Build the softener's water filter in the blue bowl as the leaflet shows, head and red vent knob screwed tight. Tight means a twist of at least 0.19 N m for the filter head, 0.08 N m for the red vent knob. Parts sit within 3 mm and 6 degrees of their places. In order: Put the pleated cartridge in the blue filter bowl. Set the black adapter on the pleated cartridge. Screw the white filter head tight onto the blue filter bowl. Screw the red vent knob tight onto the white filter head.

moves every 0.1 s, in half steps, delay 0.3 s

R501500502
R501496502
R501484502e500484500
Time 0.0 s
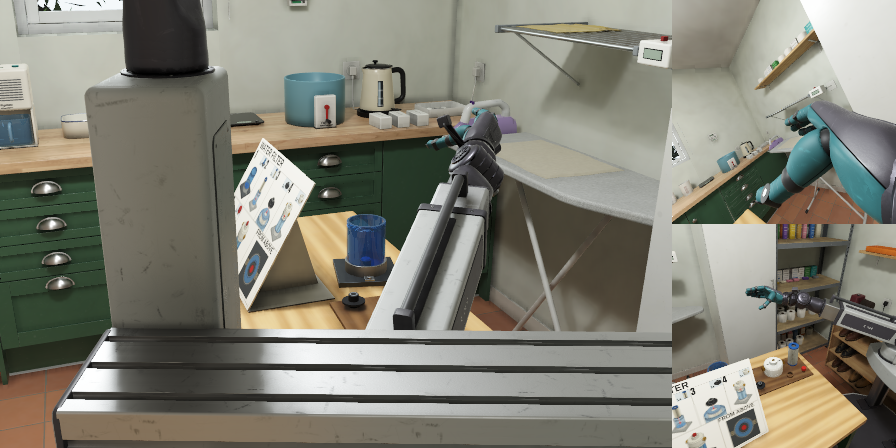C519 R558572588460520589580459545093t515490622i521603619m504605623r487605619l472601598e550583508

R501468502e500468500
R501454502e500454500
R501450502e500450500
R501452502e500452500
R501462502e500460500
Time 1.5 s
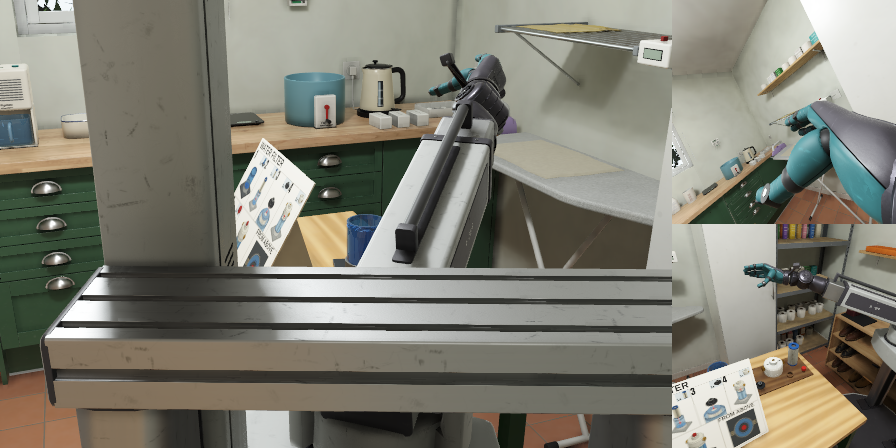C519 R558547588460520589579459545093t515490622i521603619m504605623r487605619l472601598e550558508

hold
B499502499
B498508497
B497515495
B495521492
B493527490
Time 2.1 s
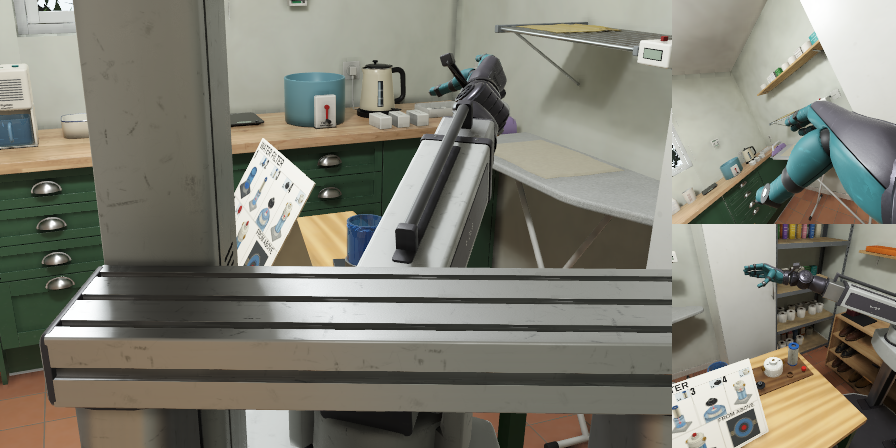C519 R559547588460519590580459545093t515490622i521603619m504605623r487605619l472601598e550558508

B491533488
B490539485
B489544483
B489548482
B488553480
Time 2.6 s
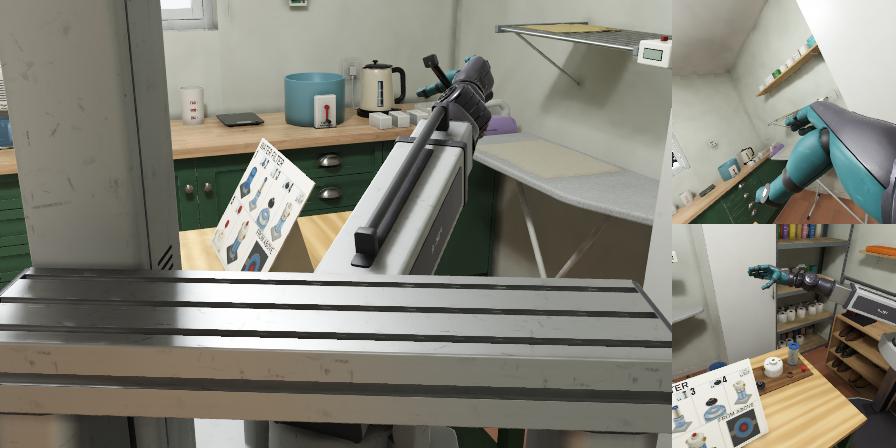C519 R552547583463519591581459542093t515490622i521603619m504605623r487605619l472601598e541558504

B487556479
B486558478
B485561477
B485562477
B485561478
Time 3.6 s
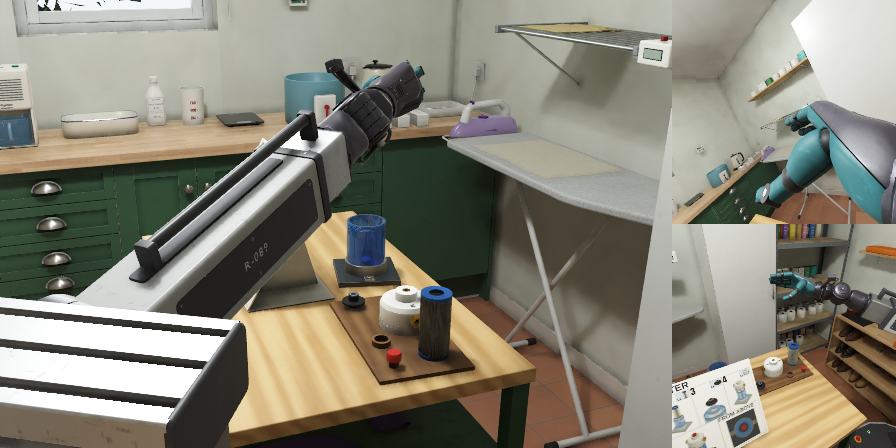C519 R520547566477519595587459529093t515490622i521603619m504605623r487605619l472602598e499558490

B488547483
B490543484
B491537486
R503502503 B492531488
B494525491
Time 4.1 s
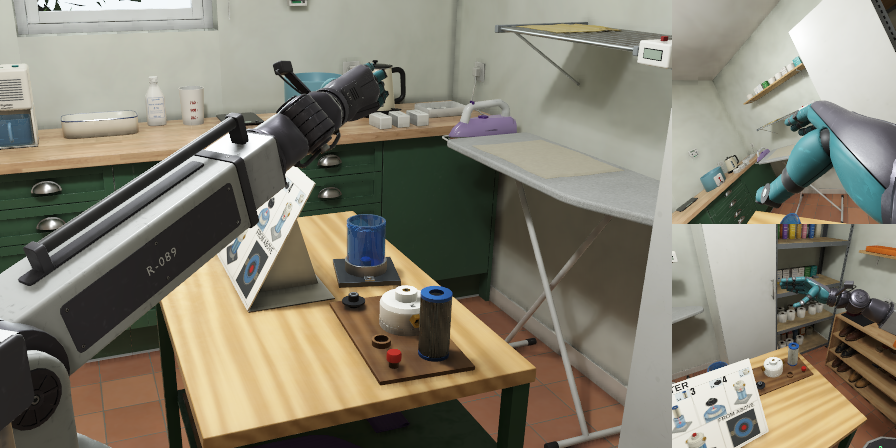C519 R504546560484519597588459523093t515490622i521603619m504605623r487605619l472602598e477558485

B495519493
B497512495
B499506498
hold
hold
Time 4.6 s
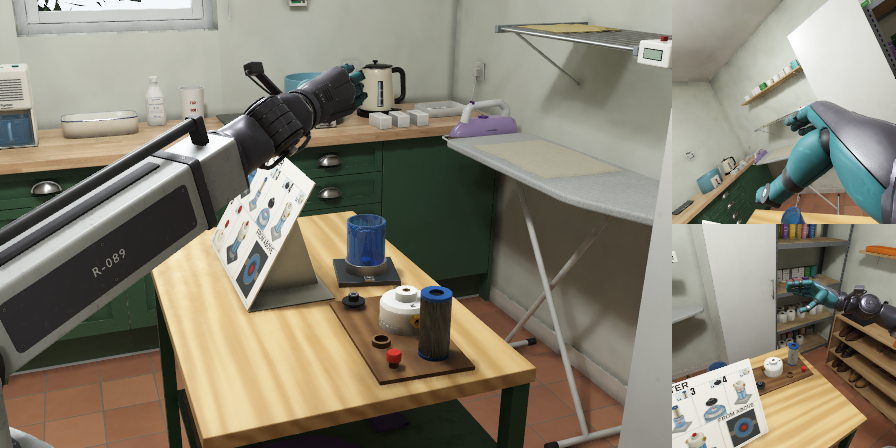C519 R496547557488520597589459519093t515490622i521603619m504605623r487605619l472602598e465558483

hold
hold
R479508507488494492500
R455520512475486482500
R427530511461476468500
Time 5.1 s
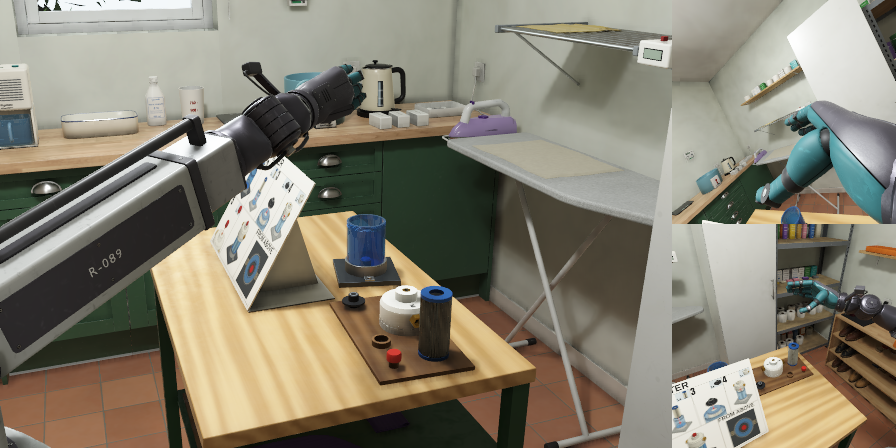C519 R496547557488519597589459519093t515490622i521603619m504605623r487605619l472602598e464558483

R405540507450466458500
R397548491440460449500
R396556474434458445500
R406564455432456446500
R418568438431454448500
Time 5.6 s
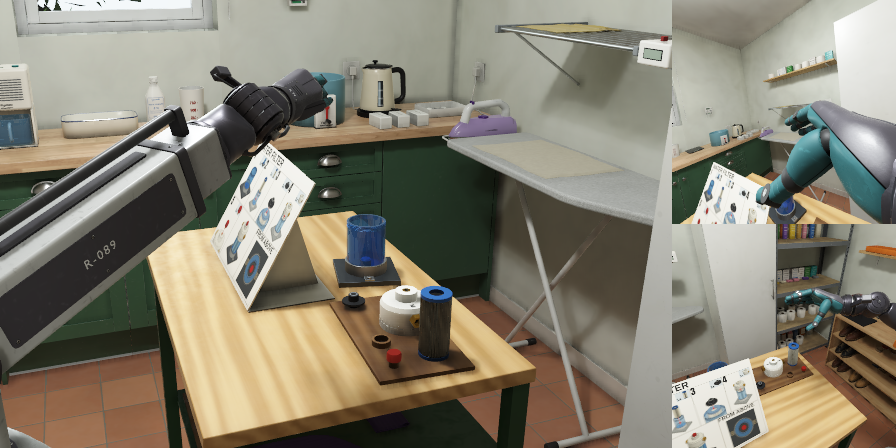C519 R478555558480552583571449549093t515490622i521603619m504605623r487605619l472602598e459555483

R433564428433456454500
R450554426440462460500
R469538439454472472500
R482522457469480483500
R493512479482490492500
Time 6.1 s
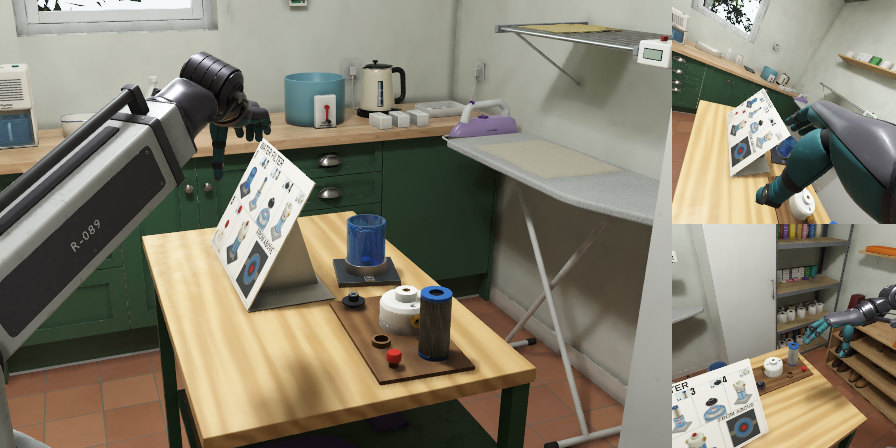C519 R457573542493594533522469592093t515490622i521604619m504605623r487605619l472602598e448546479

R499504492
hold
hold
hold
hold
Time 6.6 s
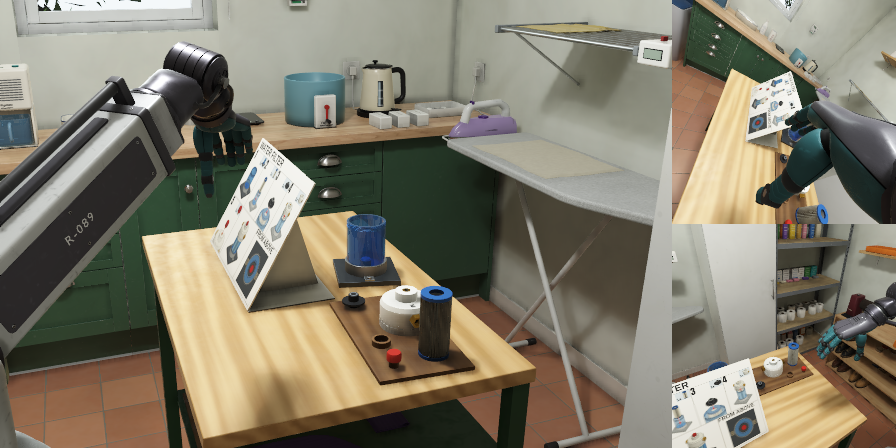C519 R454577533501599514509486599093t515490622i521604619m504605623r487605619l472602598e444543479

hold
R502502504
R502502506
hold
R503500501
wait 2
B502504496
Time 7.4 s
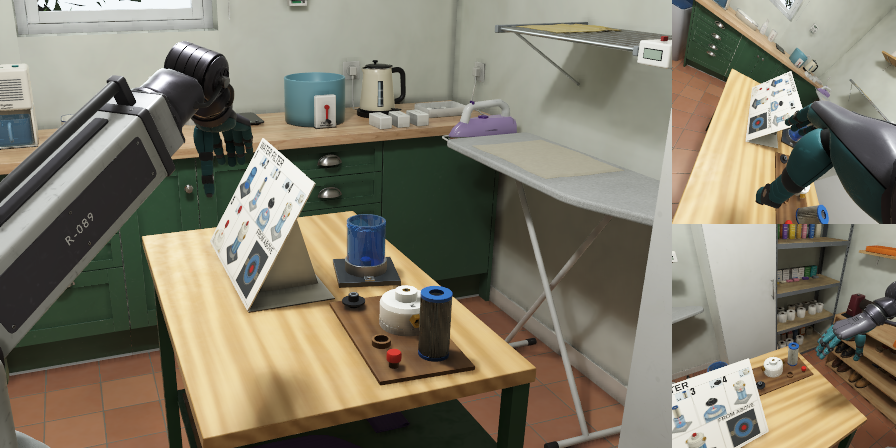C519 R454577534501599514509486599093t515490622i521604619m504605623r487605619l472602598e444543479

B505510490
B509518483
B512525477
B516532470
B520538463
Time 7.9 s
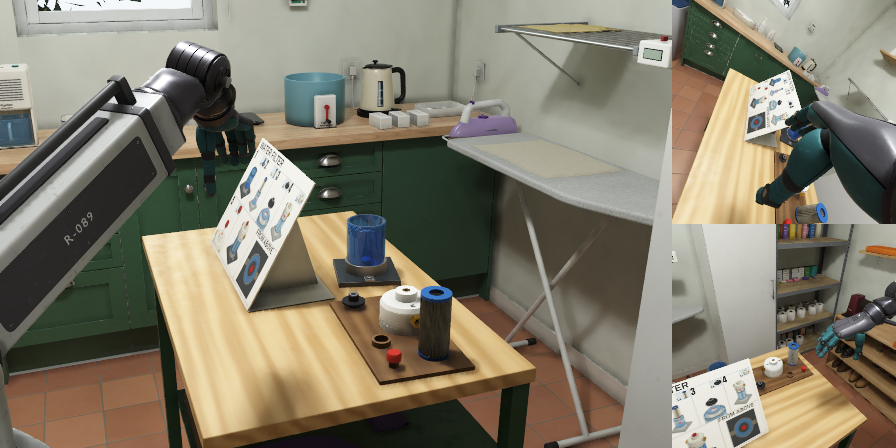C519 R455577534501599514511486598093t515490622i521604619m504605623r487605619l472602598e444543480

B523544458
B526550452
B528554447
B531557444
B533560442
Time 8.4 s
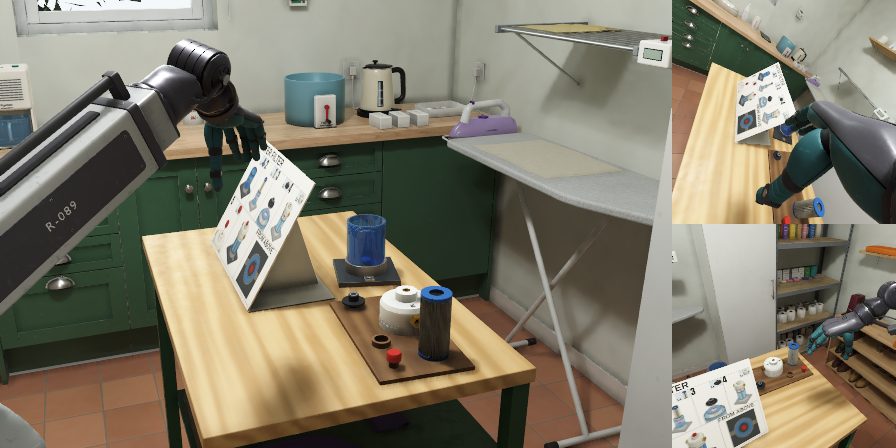C519 R458577542503599513523486596093t515490622i521604619m504605623r487605619l472602598e441543488

B535564438
B535564437
B535565436
B535565437
B535564438
